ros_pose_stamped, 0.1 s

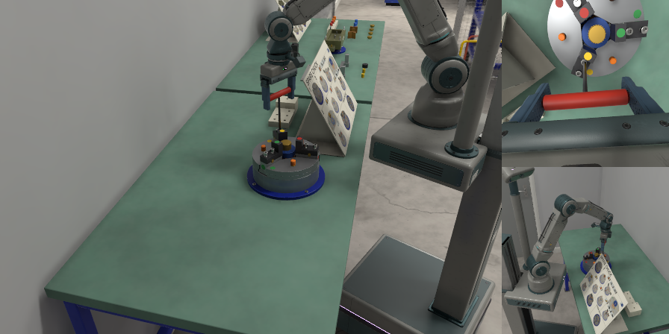R 416 355 1085, 0 0 -100, 11 99 0, 95. Base. Camera -357 1366 1679, 56 -62 -55, -76 -65 -4
pose: {position: {x: 0.4159, y: 0.3547, z: 1.0849}, orientation: {x: -0.056, y: -0.998, z: 0.000, w: 0.001}}
gripper: {position: 0.0951}
base: {forward: 0.0000, left: 0.0000, turn_left: 0.000}

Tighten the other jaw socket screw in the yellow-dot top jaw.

pose: {position: {x: 0.4160, y: 0.3548, z: 1.0847}, orientation: {x: 0.118, y: -0.993, z: 0.000, w: 0.001}}
gripper: {position: 0.0852}
